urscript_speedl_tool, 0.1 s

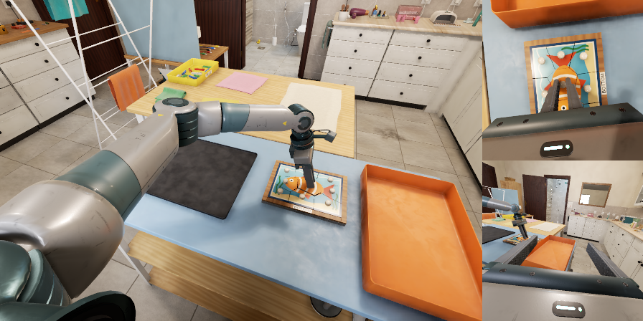R 529 366 -22, 8 7 99, 100 3 -8, 128. L 245 596 533, 31 94 -10, -30 0 -95, 17. Base. Head 26 43. Camera 637, 0 68 73, 100 0 0

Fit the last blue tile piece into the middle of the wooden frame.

speedl(in_tool([0.000, 0.000, 0.000, 0.00, 0.00, 0.00]), a=5) # right
rq_move(0) # right
speedl(in_tool([-0.001, 0.004, 0.008, 0.00, 0.00, 0.00]), a=5) # left
rq_move(255) # left
set_base([0.000, 0.000, 0.00])
set_head([0.00, 0.00])
